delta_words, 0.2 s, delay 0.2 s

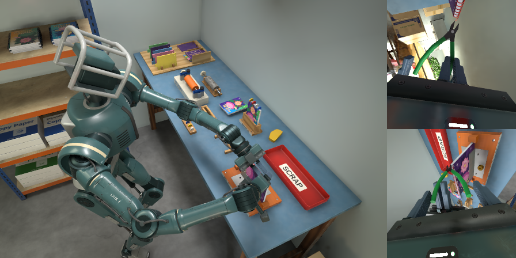R 239 823 541, 42 63 66, -64 72 -27, 92. L 274 827 572, 62 47 -62, 77 -51 38, 8. Base. Camera 1898, 0 71 71, 100 0 0

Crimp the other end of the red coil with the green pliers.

R right 5 down 7 away 3 tipaway 0 L right 4 down 7 away 4 tipaway 0 close 8 B500500500
